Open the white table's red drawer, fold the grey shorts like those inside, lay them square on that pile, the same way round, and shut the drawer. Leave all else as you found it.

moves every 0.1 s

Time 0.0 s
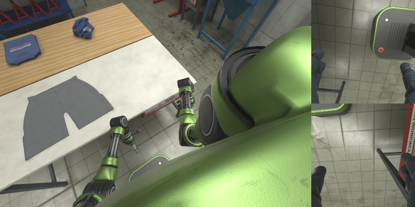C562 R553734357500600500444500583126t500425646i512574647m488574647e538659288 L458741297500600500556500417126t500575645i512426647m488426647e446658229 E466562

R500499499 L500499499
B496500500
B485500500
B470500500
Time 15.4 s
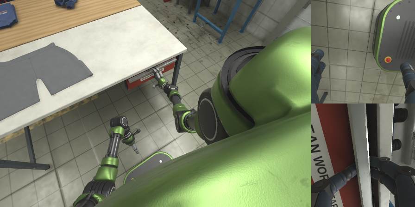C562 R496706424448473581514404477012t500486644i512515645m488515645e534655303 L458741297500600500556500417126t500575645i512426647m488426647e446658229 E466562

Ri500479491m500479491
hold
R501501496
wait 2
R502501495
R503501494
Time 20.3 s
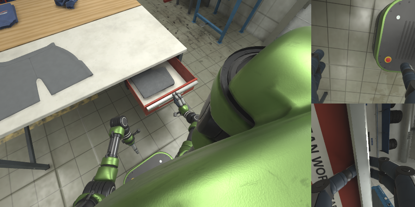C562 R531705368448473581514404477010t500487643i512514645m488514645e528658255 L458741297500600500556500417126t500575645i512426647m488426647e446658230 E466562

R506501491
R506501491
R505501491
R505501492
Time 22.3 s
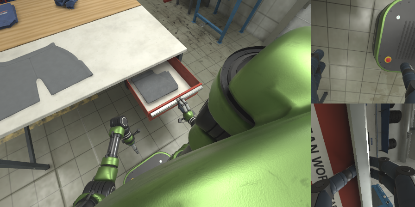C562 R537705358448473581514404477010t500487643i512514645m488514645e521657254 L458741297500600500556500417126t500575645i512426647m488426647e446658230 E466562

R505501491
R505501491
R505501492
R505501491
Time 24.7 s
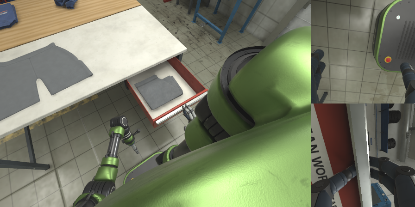C562 R545705345449473581514404477010t500487643i512514645m488514645e514656259 L458741297500600500556500417126t500575645i512426647m488426647e446658230 E466562

R505500492
R505500492
R505500491
R505500491
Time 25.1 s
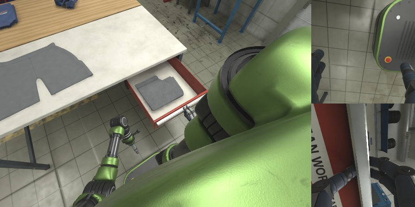C562 R546705343449473581514404477010t500487643i512514645m488514645e514656260 L458741297500600500556500417126t500575645i512426647m488426647e446658230 E466562

R505500491
R505500491
R505500491
R505500491
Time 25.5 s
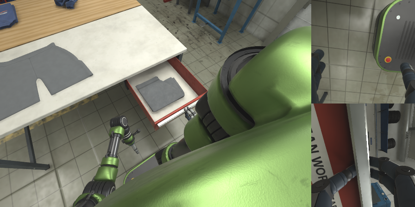C562 R548705341449473581514404477010t500487643i512514645m488514645e513657261 L458741297500600500556500417126t500575645i512426647m488426647e446658230 E466562

R505500492
R505500492
R505500492
R505500491
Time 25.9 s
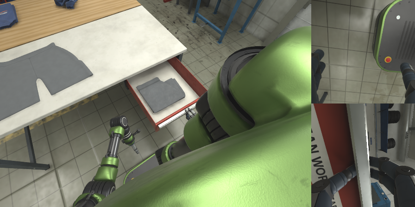C562 R549705339449473581514404477010t500487643i512514645m488514645e513657263 L458741297500600500556500417126t500575645i512426647m488426647e446658230 E466562

R505500491
R504500492
hold
hold
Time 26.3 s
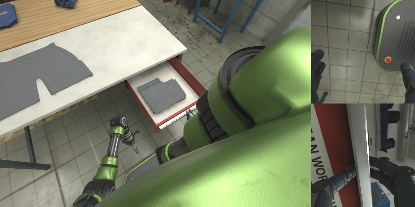C562 R550705337449473581514404477010t500487643i512514645m488514645e513657264 L458741297500600500556500417126t500575645i512426647m488426647e446658230 E466562

hold
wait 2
B498500500
B496500500
B493500500
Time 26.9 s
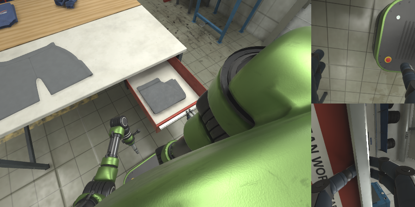C562 R550705337449473581514404477010t500487643i512514645m488514645e513657264 L458741297500600500556500417126t500575645i512426647m488426647e446658230 E466562

B492500500
B490501500
B488501500
R501500498 B486501500
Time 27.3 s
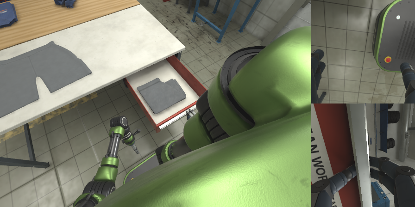C562 R550705337449473581514404477010t500487643i512514645m488514645e513657264 L458741297500600500556500417126t500575645i512426647m488426647e446658230 E466562

B486500500
B485500500
B484500500
B484501500
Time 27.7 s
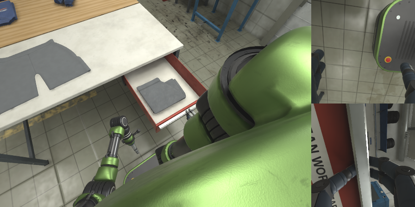C562 R550705337449473581514404477010t500486644i512514645m488514645e513657264 L458741297500600500556500417126t500575645i512426647m488426647e446658230 E466562

R501499497500500500500 B503500500
hold
hold
hold
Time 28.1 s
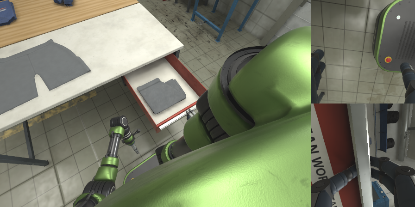C562 R550706336449473581515404477009t500489642i512515645m488515645e514657263 L458741296500600499556499417126t500575645i512426647m488426647e447658228 E466562

Rt500523488i500478490m500478490
hold
hold
hold
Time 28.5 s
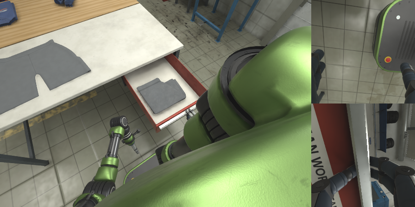C562 R550705337449472581515404477009t500488643i512514645m488514645e513657264 L458741297500600500556500417126t500575645i512426647m488426647e446658230 E466562

hold
hold
R500499499500500500500
hold
hold
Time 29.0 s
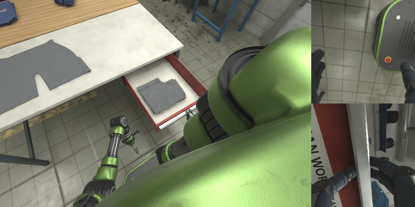C562 R550705337449472581515404476009t500488643i512514645m488514645e513657264 L458741297500600500556500417126t500575645i512426647m488426647e446658230 E466562

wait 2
R500499498t500518491i500483492m500483492
R501499498t500506498i500494498m500494498
R501499497t500499500i500501500m500501500
Rt500498500i500502500m500502500
R502500497499500499500t500497500i500503500m500503500
R502500496t500497500i500504500m500504500
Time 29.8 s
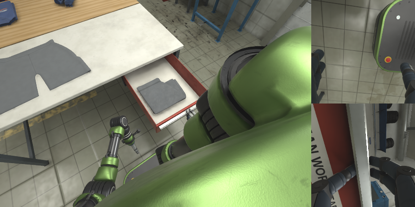C562 R550705337449472581515404476014t500485643i512516646m488516646e513657264 L458741297500600500556500417126t500575645i512426647m488426647e446658230 E466562

R502500496498499499500t500486501i500512500m500512500
R502500496497498498500t500483502i500512501m500511501
R502500496496497497500t500485502m500509501
R503499496495496496500t500493501
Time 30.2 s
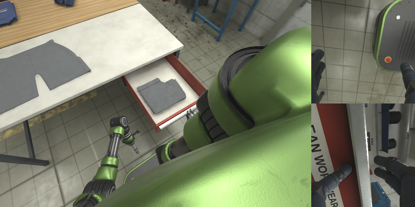C562 R551706336447476581513403479041t500470645i512528646m488527646e513657265 L458741297500600500556500417126t500575645i512426647m488426647e446658230 E466562

R504498495491494494500t500497501
R506496493488493492500t500501500i500501500m500502500
R508494490486492489500m500501500
R509493487484491488500t500502500
